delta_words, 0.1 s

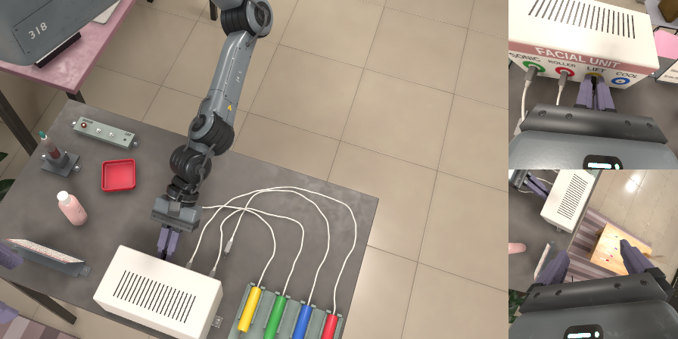R -377 809 218, 45 87 -20, 25 -33 -91, 94. L -176 1069 360, -27 61 -75, -94 0 34, 11. Base. Camera 1833, 1 88 47, 100 -2 0

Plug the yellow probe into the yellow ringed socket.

R left 1 up 1 near 2 tipaway 0 L left 8 up 9 near 20 tipnear 3 tipleft 1 close 11 B500500500
